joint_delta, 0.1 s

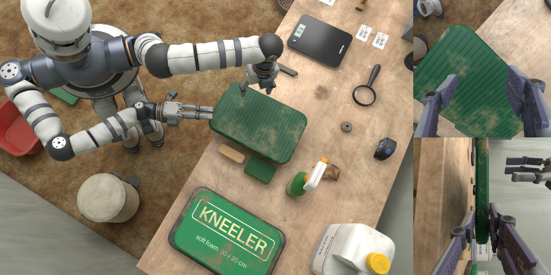R joints 109 -16 78 98 -14 44 16, 302 357 54, 32 95 -1, 0 1 100, 20. L joints 157 1 -86 82 42 -92 -83, 288 519 134, 0 0 -100, 0 100 0, 70. Torso joints 392. Camera 658 263 1001, -28 7 -96, 26 97 -1

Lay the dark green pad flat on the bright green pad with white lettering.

R508517507512500496501491
